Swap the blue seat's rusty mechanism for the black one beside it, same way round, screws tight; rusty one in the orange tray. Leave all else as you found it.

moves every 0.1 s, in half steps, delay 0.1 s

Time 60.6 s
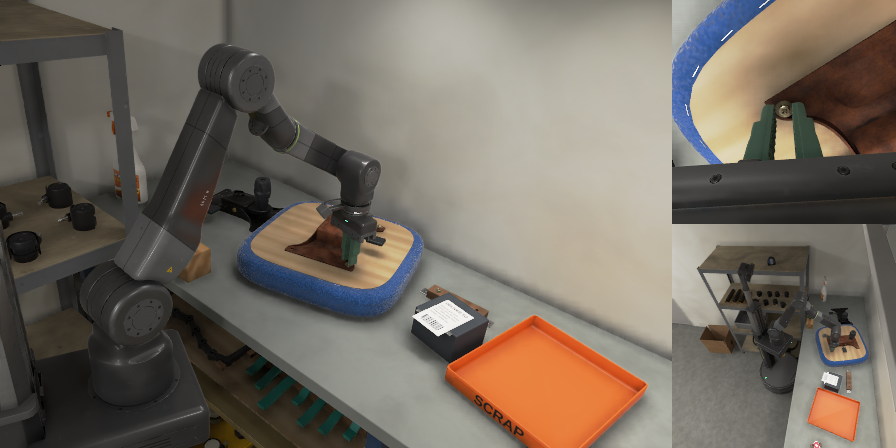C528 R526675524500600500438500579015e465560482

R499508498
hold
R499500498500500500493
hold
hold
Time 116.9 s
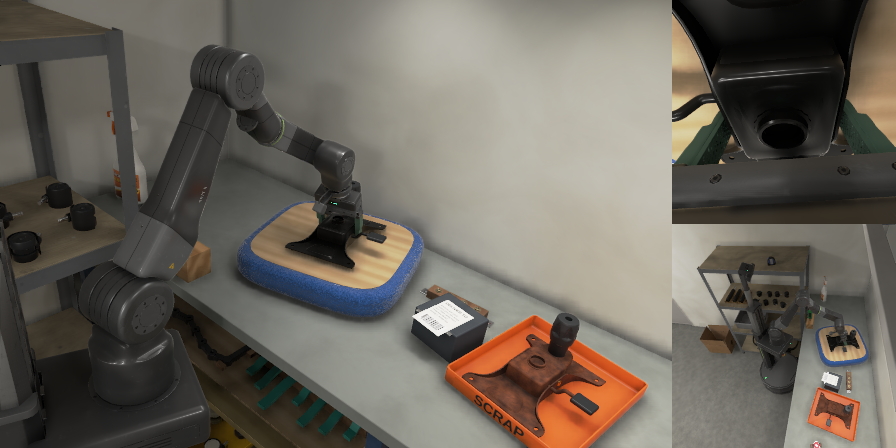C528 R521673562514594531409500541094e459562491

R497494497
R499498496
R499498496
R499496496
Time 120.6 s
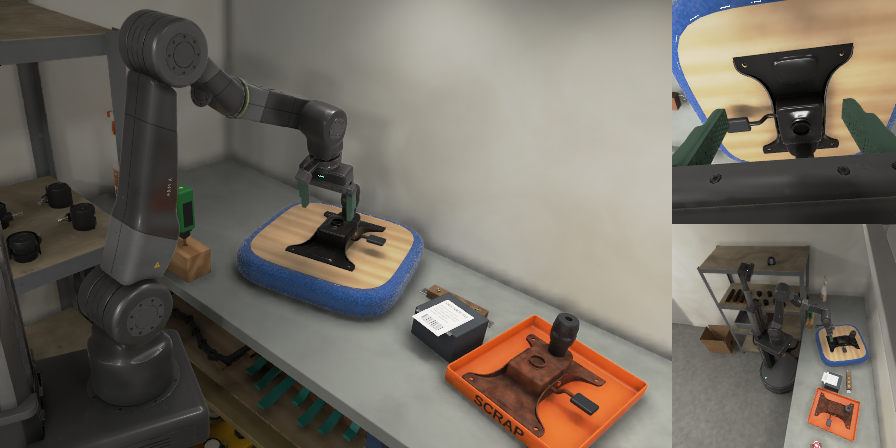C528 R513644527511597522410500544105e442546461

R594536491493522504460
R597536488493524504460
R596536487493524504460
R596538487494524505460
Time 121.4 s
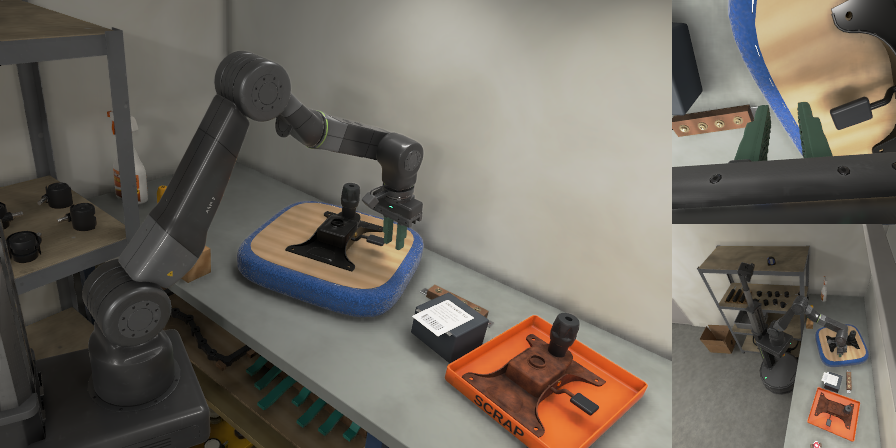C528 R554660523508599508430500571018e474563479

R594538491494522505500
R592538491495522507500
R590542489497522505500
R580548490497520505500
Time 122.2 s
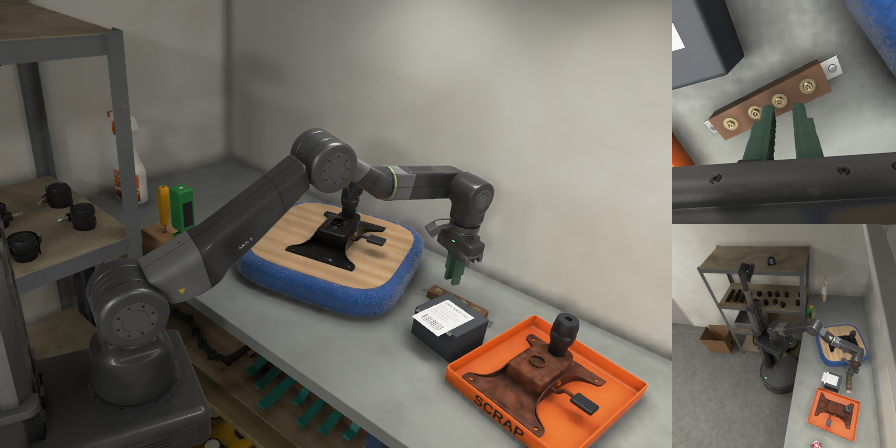C528 R590681519500600500455500589015e505597488

R502520499500502500500
hold
hold
hold
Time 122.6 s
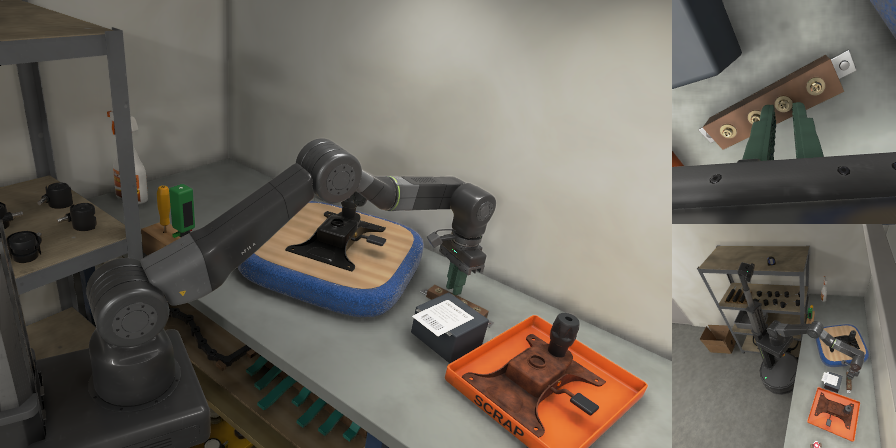C528 R591686519500600500456500590015e508601488

hold
hold
R497500500
hold
hold
R497498500
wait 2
R499502498
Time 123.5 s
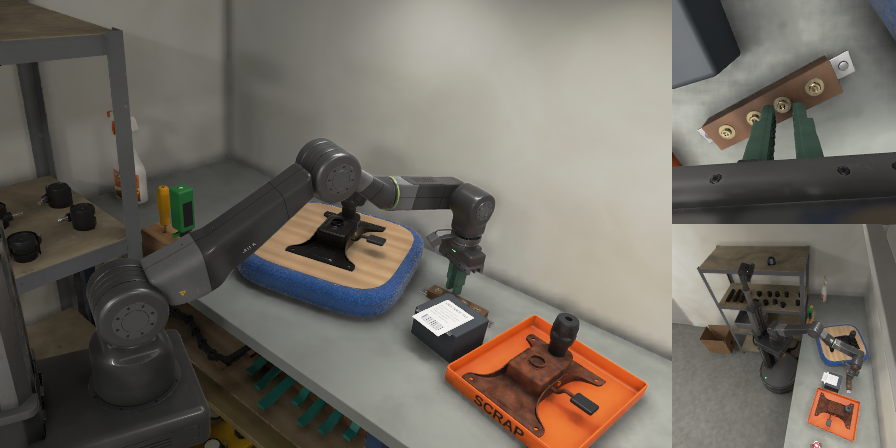C528 R591686519500600500456500590015e507601488

R499508498
R499514496
R497518497
R499514498
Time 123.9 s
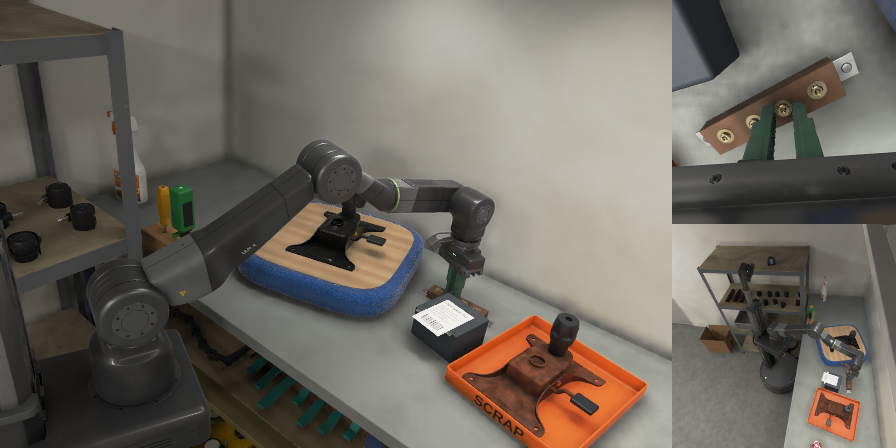C528 R591689519500600500456500590015e508602488

R499508498
hold
hold
R499500498500500500492
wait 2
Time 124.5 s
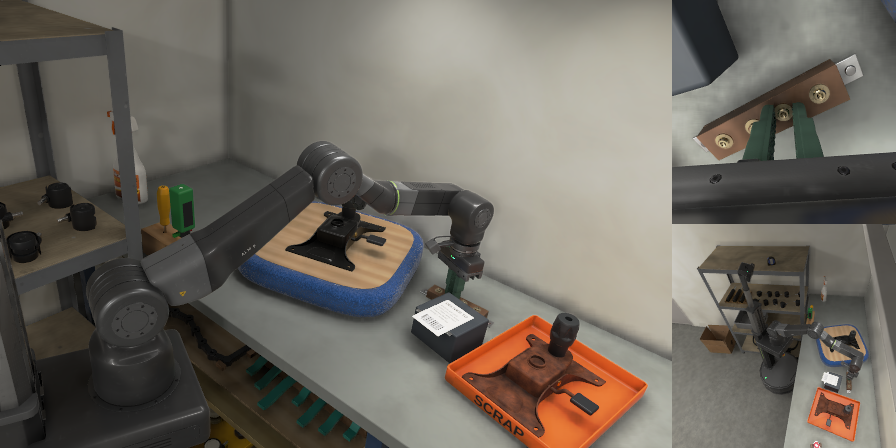C528 R591690519500600500456500590015e508603489

hold
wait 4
R497496500
R497492500
R497484500
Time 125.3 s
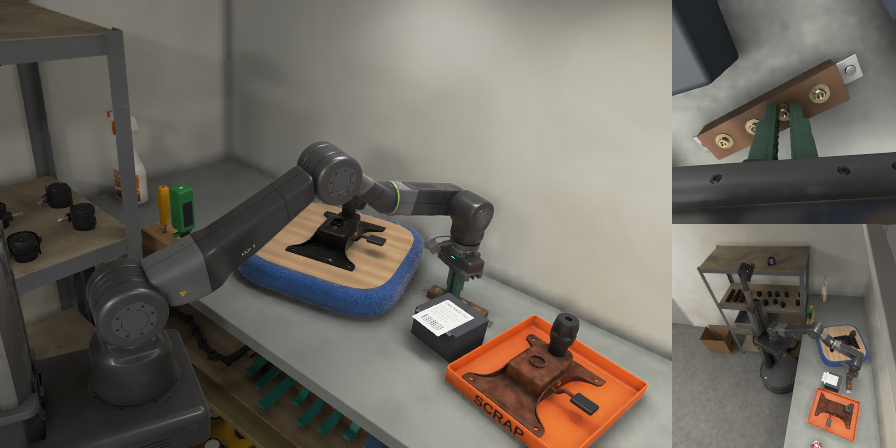C528 R591690519500600500456500590010e508602489

R497474500
R494466500
R486460499500498500500
R466454500500496500500
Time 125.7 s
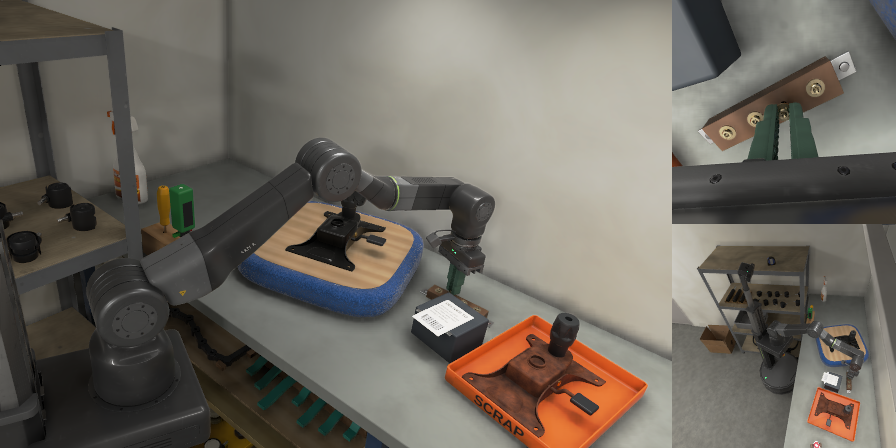C528 R591685519500600500456500590010e507600488

R446448504500496500500
R424450506500494500500
R410454508500492500500
R403462506500490500500
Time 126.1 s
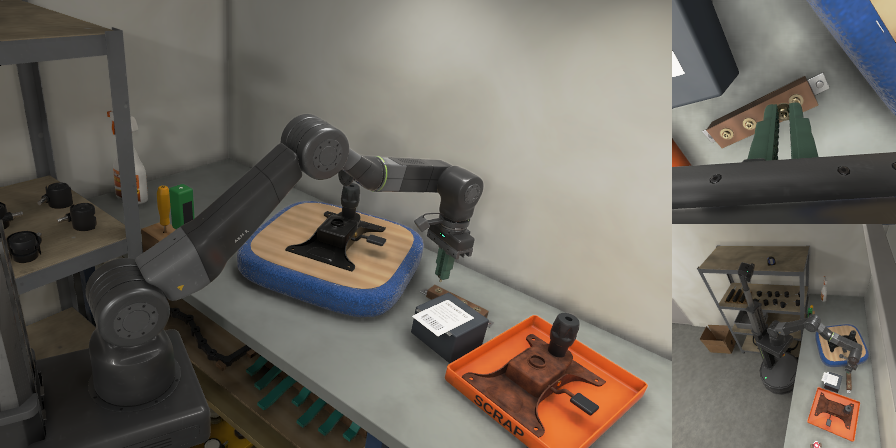C528 R580675520500600500453500588010e498587487

R401468507498490501500
R399476507498492501500
R397482508500492500500
R396486507501490502500
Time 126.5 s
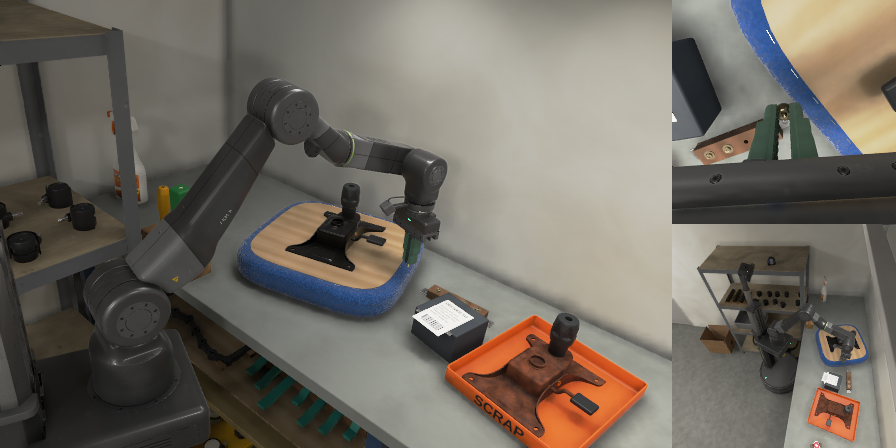C528 R559669522500600500447501585010e483571484

R396488507501490502500
R401494507500492500500
R411500507498492501500
R434510503498494501500
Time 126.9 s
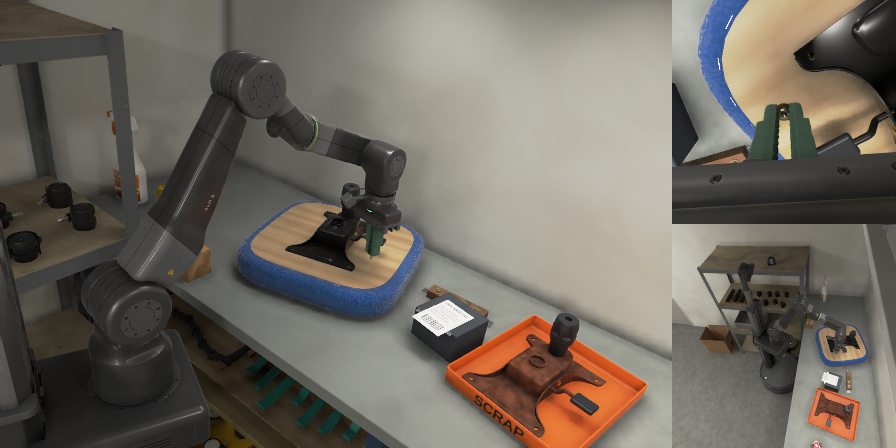C528 R537666524501600500441500581010e468561481

R456516501501496502500
R476516499
R492512499
R499508498
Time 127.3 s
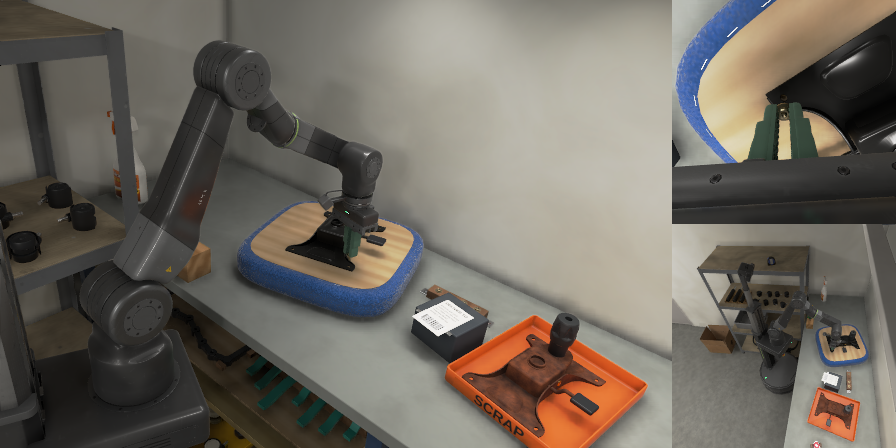C528 R526669524500600500438500579010e463559481

hold
hold
hold
R499504498
R500510497
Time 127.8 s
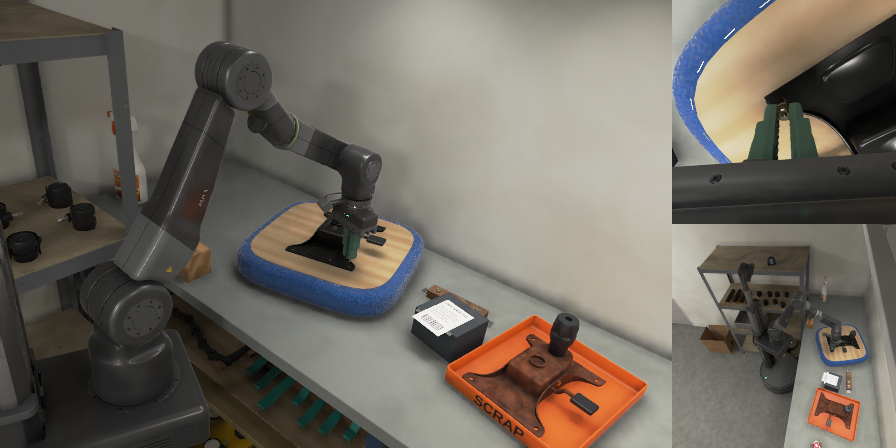C528 R526671524500600500438500579010e464559481

R500516497
R500518497
R497514497
R497508497
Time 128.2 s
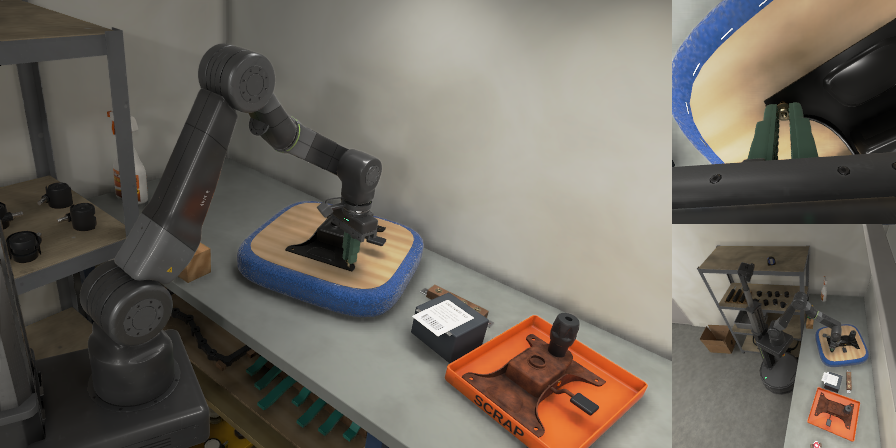C528 R527674524500600500438500579010e465560482

R499504498
hold
hold
hold
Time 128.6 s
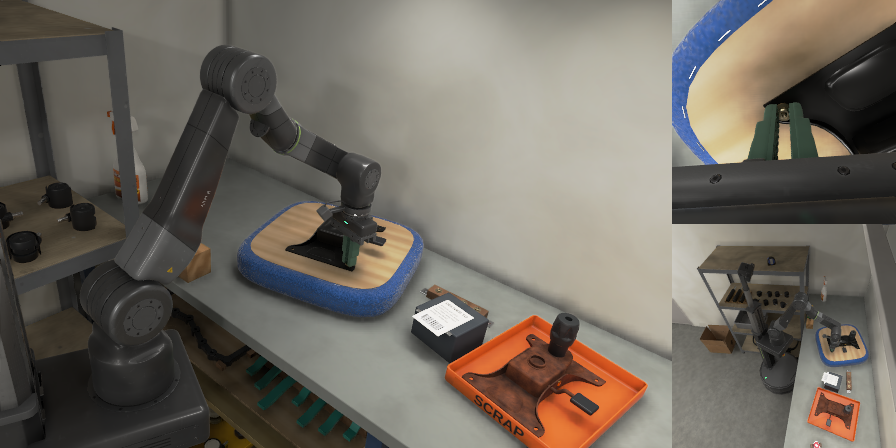C528 R526676524500600500438500579010e466560483

R499500498
R499502498499500498505
hold
hold
hold
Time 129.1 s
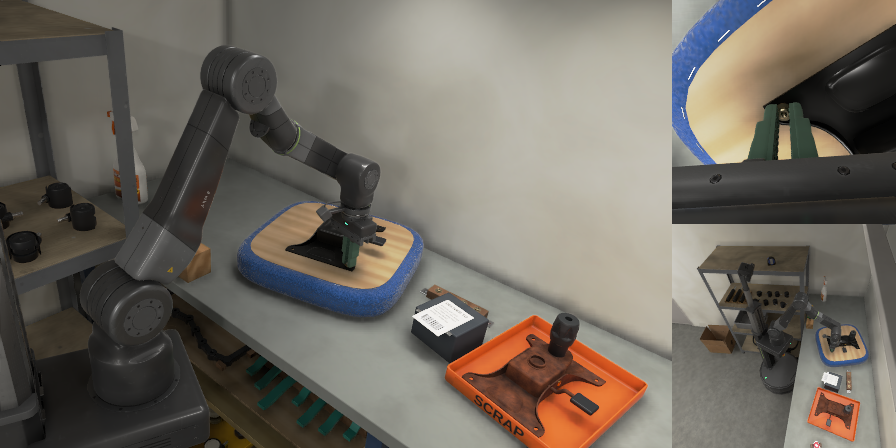C528 R526676524500600500438501579010e466561483

hold
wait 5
R499500496
hold
hold
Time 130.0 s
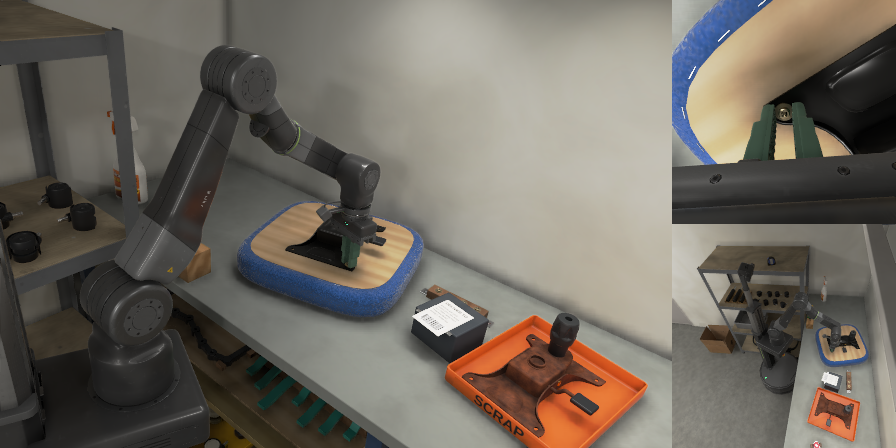C528 R526676524500600500438501579015e466561483

hold
R499492498
R502484499
R512476495
R526474491501502502500
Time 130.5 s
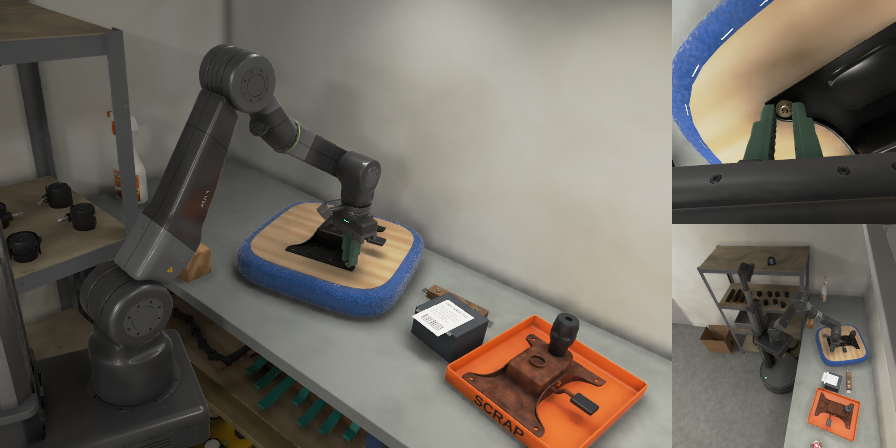C528 R527674524500600500438501579015e465560483

R549476487501506502500
R571482485500508500500
R587494479499508498500
R596502477500510500500
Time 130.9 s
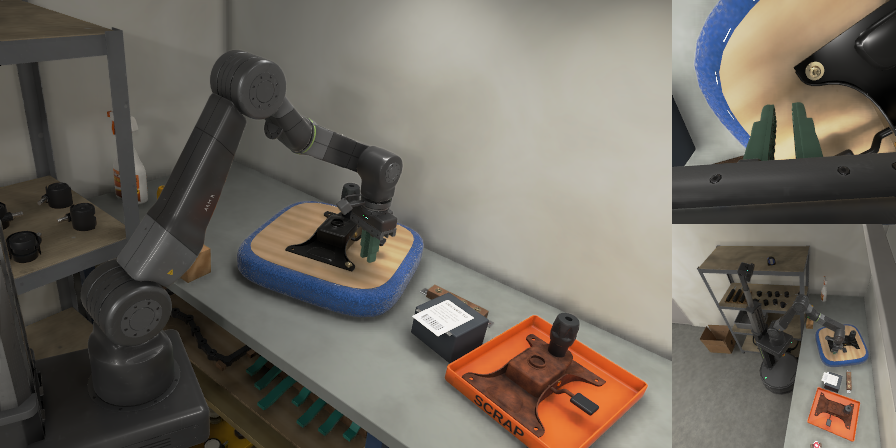C528 R539670522500600500442500581015e470562482

R600506476500510500500
R600506476502510499500
R598506477502510499500
R598506477500510497500
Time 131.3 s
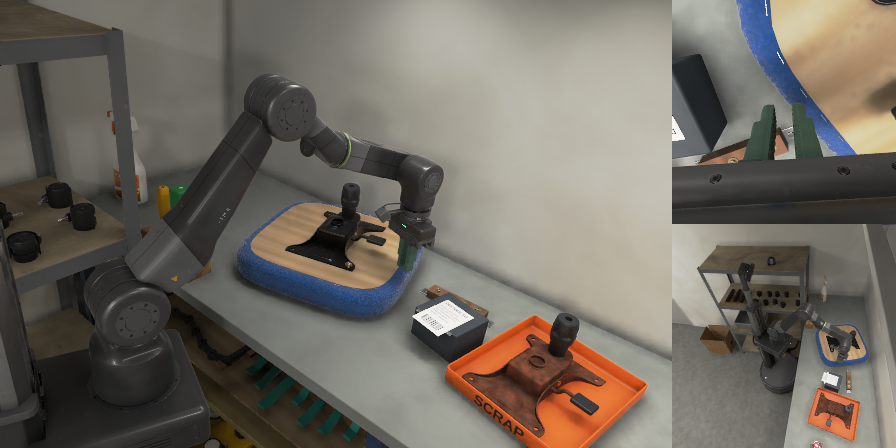C528 R562671517500600500448500586015e484571482

R598508477499510498500
R597508478500512500500
R597514478502510499500
R594520478500510497500
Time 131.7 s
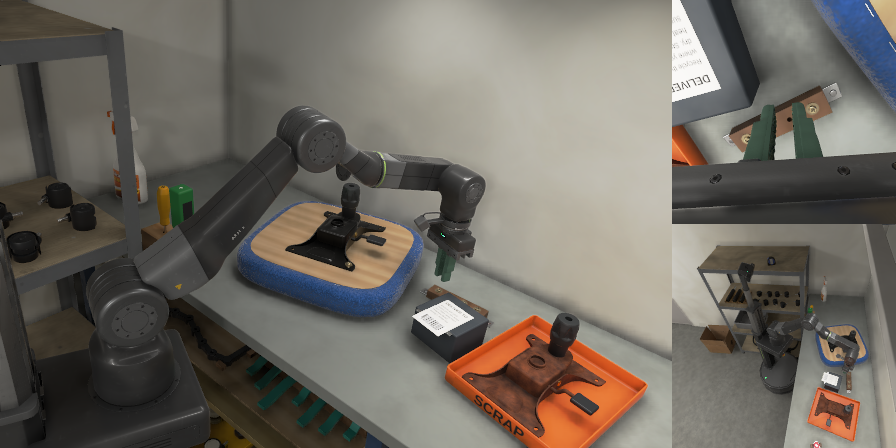C528 R583673512499600500455500589015e498584483

R585530480499510498500
R575538484500508500500
R555540488502506499500
R535536492
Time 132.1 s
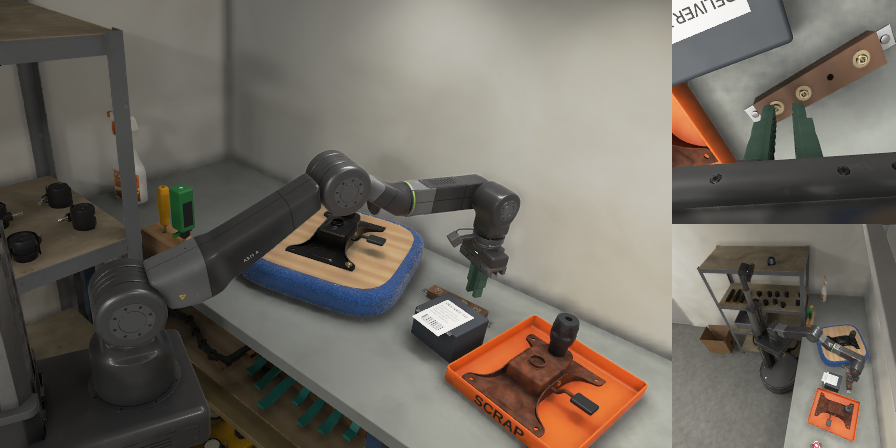C528 R602681508499600500461500592015e512605483

R516524497
R503516500
R497506500
hold
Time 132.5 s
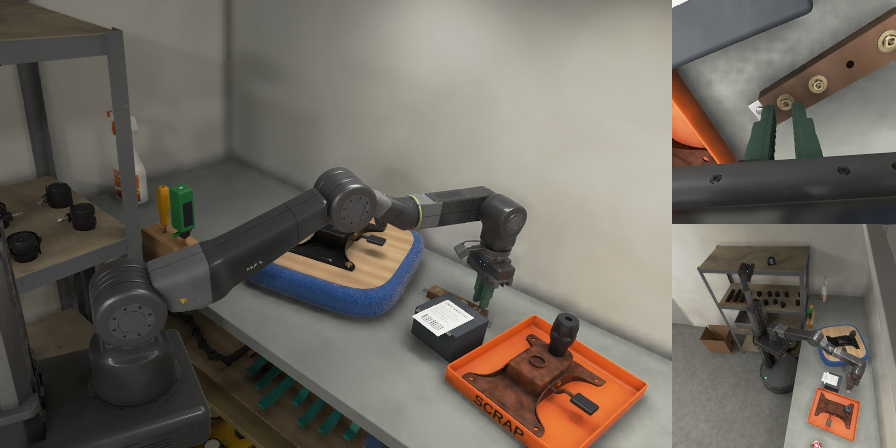C528 R605686507500600500462500592015e516613483

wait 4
R497498500
hold
hold
R496504501
R496508501
R496514501
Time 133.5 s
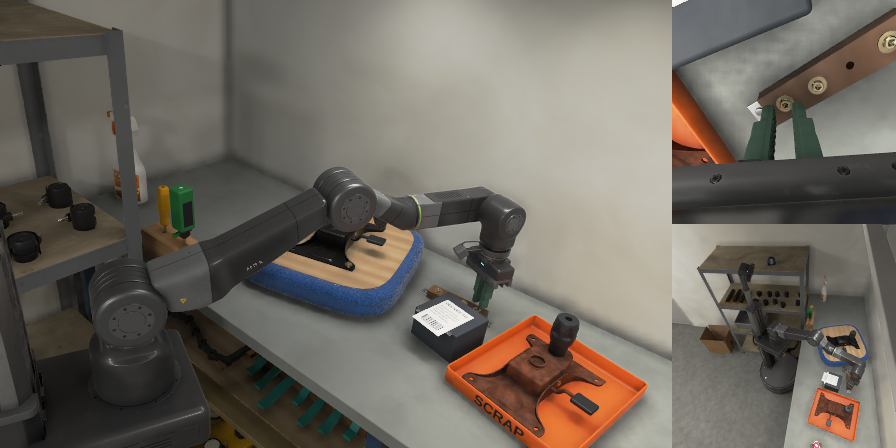C528 R605686508500600500462500592015e516613483

R496516501
R496514501
R497508500
hold
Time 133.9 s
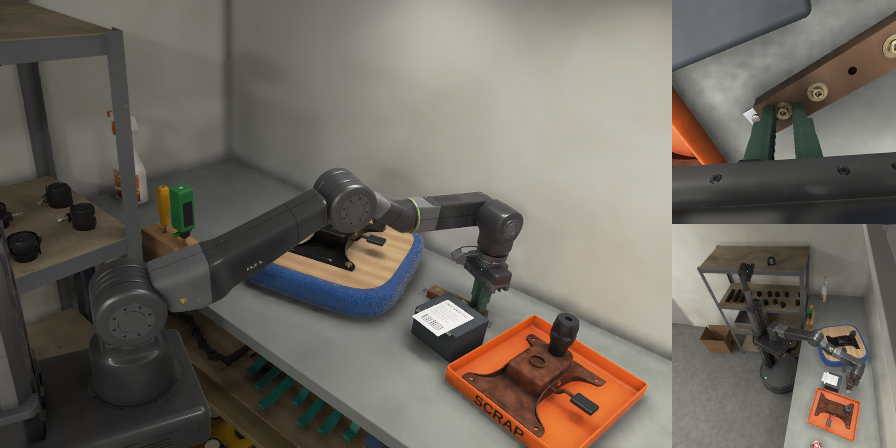C528 R604690508500600500462500592015e516614483

R496500498500500500493
hold
hold
hold
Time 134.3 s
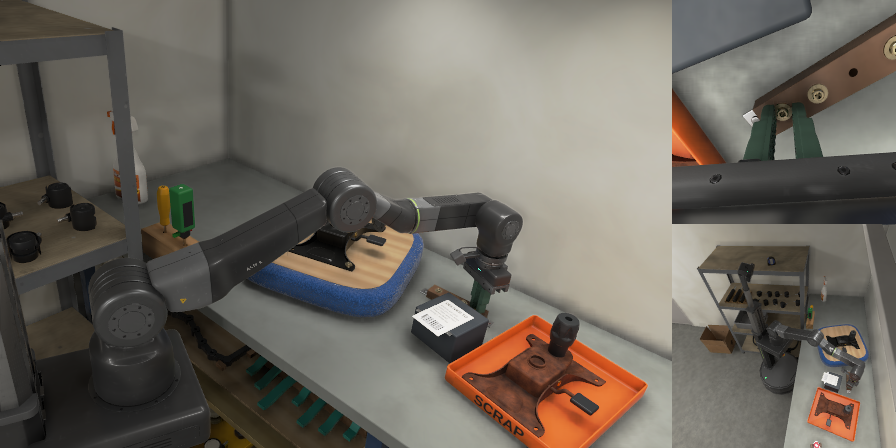C528 R604690508500600500462500592015e516614483

hold
hold
R499500498500500500497
hold
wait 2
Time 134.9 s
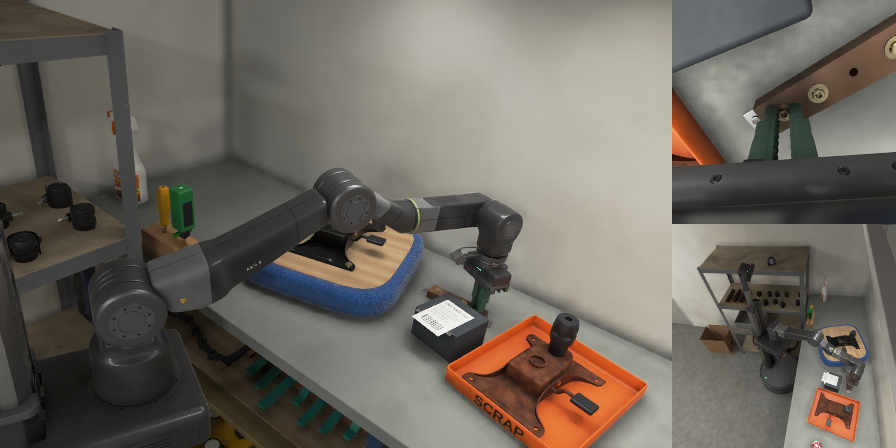C528 R604690508500600500462500592009e516614483

R497496500
R497492500
R497484500
R497474500
R495466504500500497500
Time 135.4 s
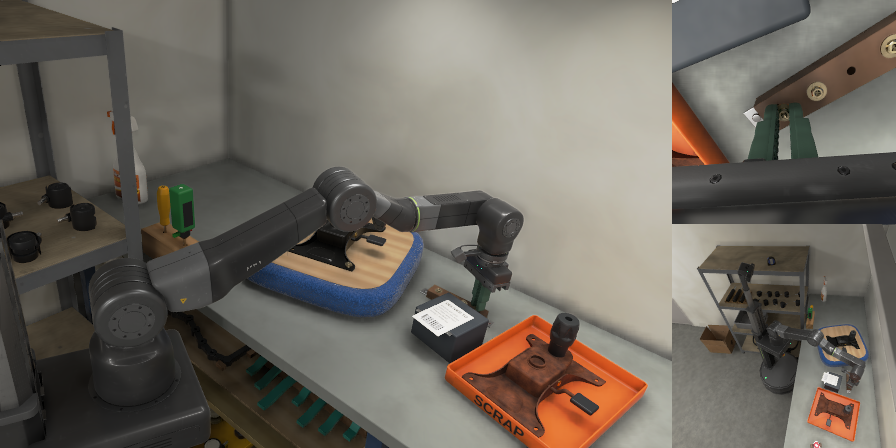C528 R604688508500600500462500592009e516613483

R489462512502498496500
R476458528505496490500
R465460545507492484500
R454462563509490479500
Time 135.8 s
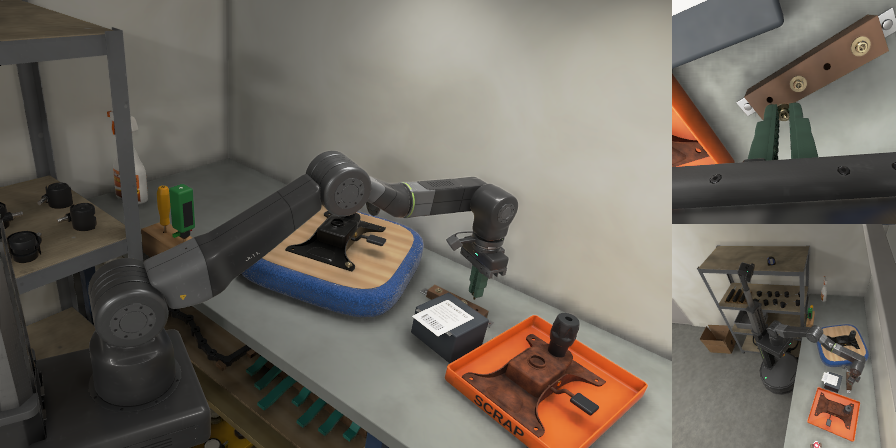C528 R601680512505600503460500592009e512605484

R444470576512488477500
R441474582512486477500
R438474581510486481500
R436474580507486486500
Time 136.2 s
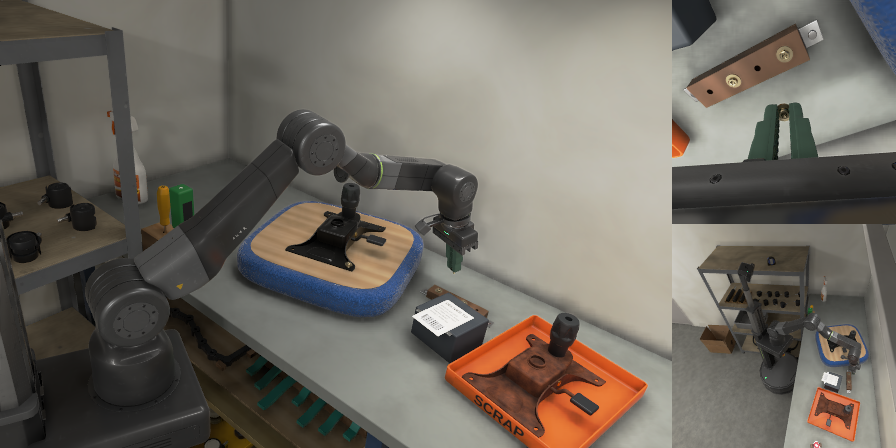C528 R590674529521597512451500587009e498587487

R436476580506486492500
R434478580503486497500
R432480578498486504500
R431482579494486508500
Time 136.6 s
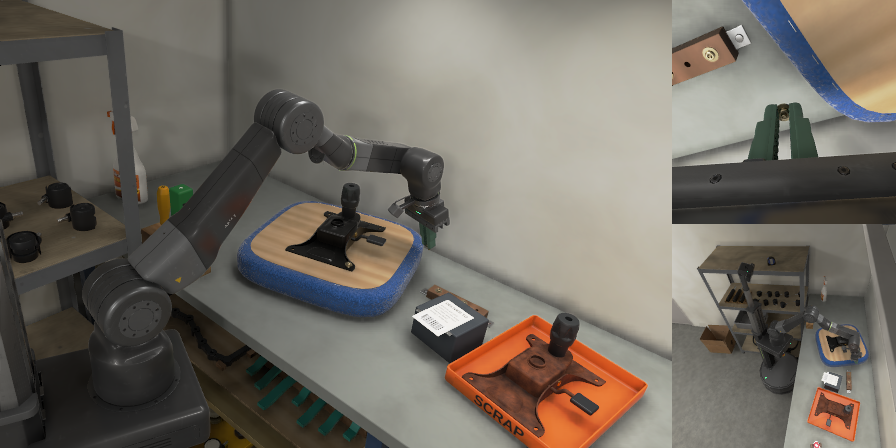C528 R575669547524596517442500582009e487580492

R430484578492486512500
R428484576487484516500
R430486572484484519500
R435494565483488520500
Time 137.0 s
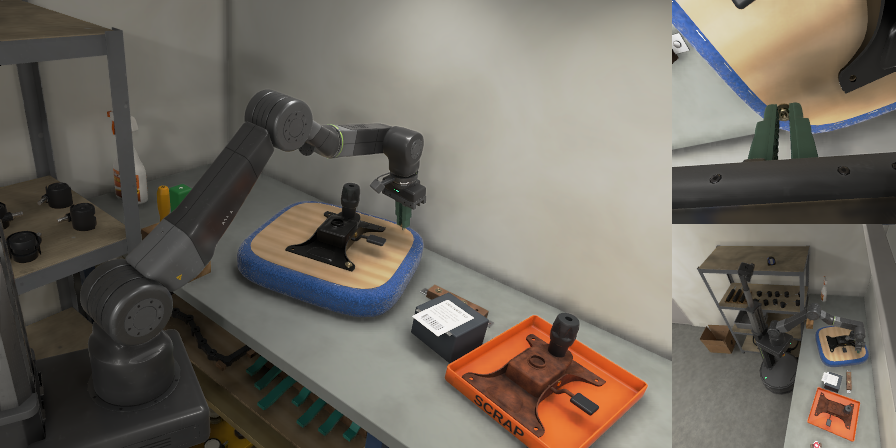C528 R560666564513599511433501575009e482583501

R443502556484490519500
R458512538488492513500
R474520522494494508500
R488520507498498504500
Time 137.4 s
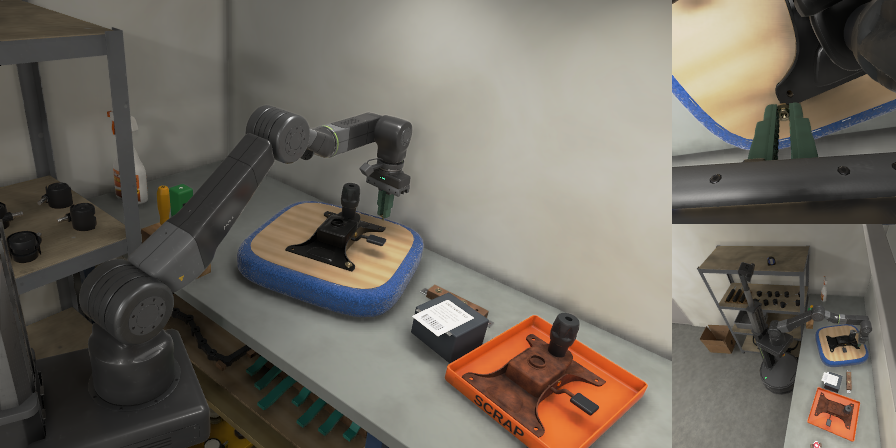C528 R550668575501600501428501570009e481594512

R496514501
R499506498500500500500
hold
hold
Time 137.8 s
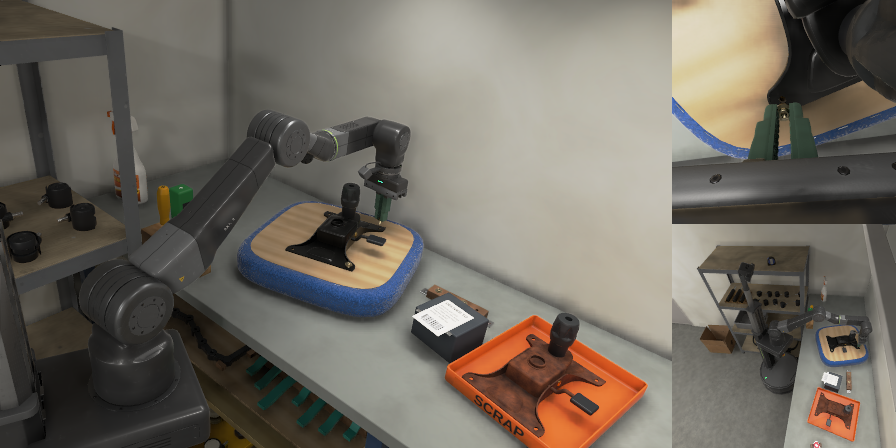C528 R549671576500600500428500569009e481597514

hold
hold
hold
R500496494
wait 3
R499504496
